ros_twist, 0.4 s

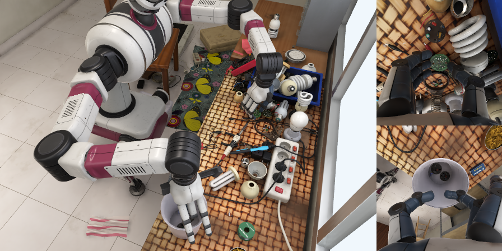R 621 -506 134, 0 0 -100, 71 -70 0, 18, tips 0 -19 129, 23 97 133, 0 17 130, -23 98 133. L 717 2 29, 0 0 -100, 67 74 0, 33, tips 0 26 145, 23 -23 147, 0 -24 147, -23 -23 147. Camera 750 -806 844, -24 60 -76, 93 37 0

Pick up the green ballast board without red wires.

right_twist: {linear: {x: 0.014, y: 0.008, z: 0.009}, angular: {x: 0.00, y: 0.00, z: -0.69}}
right_gripper: {position: 0.018}
right_thumb: {thumb_x: 0.000, thumb_y: 0.000, thumb_z: 0.000}
right_index: {index_x: 0.000, index_y: 0.006, index_z: -0.004}
right_middle: {middle_x: 0.000, middle_y: 0.000, middle_z: 0.000}
right_ring: {ring_x: 0.000, ring_y: 0.002, ring_z: -0.001}
left_twist: {linear: {x: 0.000, y: 0.000, z: -0.001}, angular: {x: 0.00, y: 0.00, z: 0.00}}
left_gripper: {position: 0.022}
left_thumb: {thumb_x: 0.000, thumb_y: -0.007, thumb_z: -0.004}
left_index: {index_x: 0.000, index_y: 0.001, index_z: -0.003}
left_middle: {middle_x: 0.000, middle_y: 0.008, middle_z: -0.004}
left_ring: {ring_x: 0.000, ring_y: 0.001, ring_z: -0.003}
